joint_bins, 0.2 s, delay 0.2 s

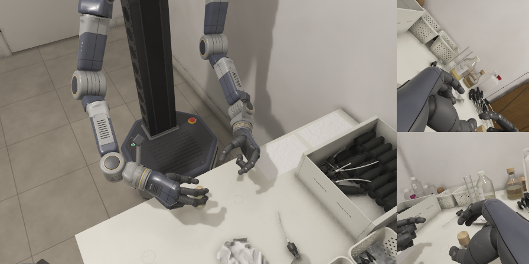R joints 41 37 -46 47 116 -50 -42, 641 -189 86, 20 87 -44, 94 -6 33, 44, tips 17 21 124, 24 76 125, 6 84 125, -10 41 59, -22 41 53. L joints -32 25 23 53 116 -24 -38, 636 -78 111, 34 -94 1, -94 -34 0, 31, tips 15 -15 124, 15 -79 125, 6 -43 74, -10 -41 65, -21 -40 59. Torso joints 560. Camera 1043 -425 843, -57 33 -75, 50 87 0

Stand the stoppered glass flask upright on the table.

139 132 126 137 121 121 141 160 128 128 128 128 127 128 128 127 128 128 128 129 128 128 129 128 128 128 128 128 128 128 83 128 128 128 128 128 128 128 128 128 128 128 128 128 128 128 128
